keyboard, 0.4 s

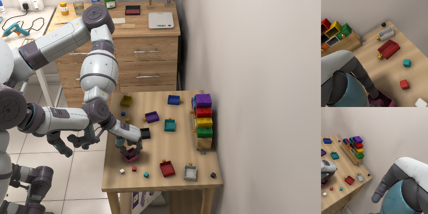R -222 626 506, 0 100 1, 89 0 46, 11, tips 21 35 153, 23 80 154, 9 54 92. L -127 1001 786, 0 100 0, -99 0 -12, 6, tips 21 -38 153, 24 -75 155, 9 -55 82. Base. Camera 1834, 0 69 72, 100 1 0

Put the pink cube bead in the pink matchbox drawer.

L> f1 x1 thumb 0 -3 0 index 0 2 -1 middle 0 1 11
